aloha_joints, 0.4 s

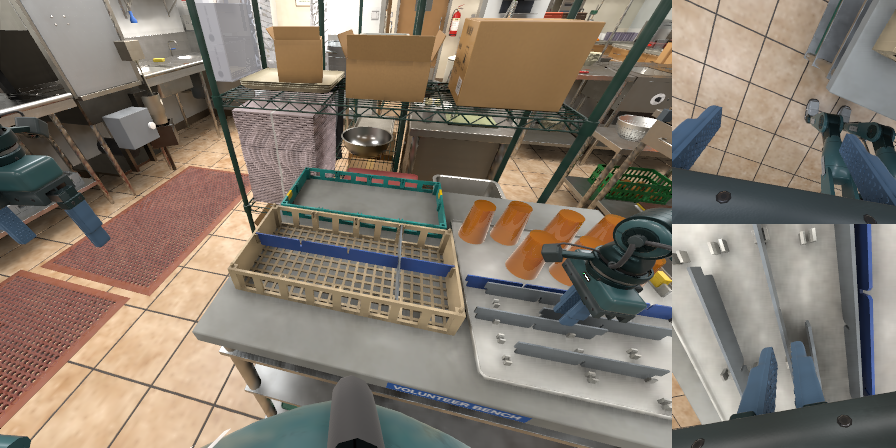R joints 84 79 -97 105 -95 78 -55, 399 -418 73, 0 0 -100, 99 -15 0, 15. L joints 111 83 -93 106 -82 106 -155, 374 433 257, 0 0 -100, 0 -100 0, 110. Torso joints 432. Base. Head 3 40. Camera 114 5 519, 76 4 -65, 5 -100 0
[1.932, 1.446, -1.614, 1.855, -1.435, 1.859, -2.713, 1.00, 1.459, 1.380, -1.688, 1.828, -1.652, 1.354, -0.957, 0.14, 0.432, 0.000, 0.000, 0.000, 0.054, 0.702]

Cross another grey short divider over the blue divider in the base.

[1.932, 1.446, -1.615, 1.855, -1.435, 1.858, -2.713, 1.00, 1.387, 1.350, -1.716, 1.791, -1.688, 1.259, -0.953, 0.14, 0.432, 0.000, 0.000, 0.000, 0.054, 0.702]
